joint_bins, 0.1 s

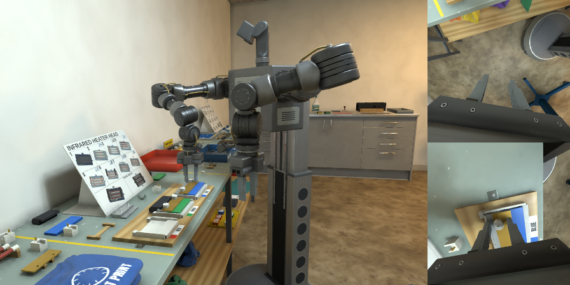R joints 87 5 -112 111 -70 -10 144, 397 -55 56, 0 0 -100, -77 64 0, 34. L joints 110 65 -124 118 -73 1 -107, 412 438 147, 0 0 -100, -93 -37 1, 44. Torso joints 829. Base. Camera 869 1148 461, -43 -88 -18, -90 44 -2

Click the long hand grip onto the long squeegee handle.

135 129 130 133 127 133 129 79 128 128 128 128 128 128 128 102 128 128 128 128
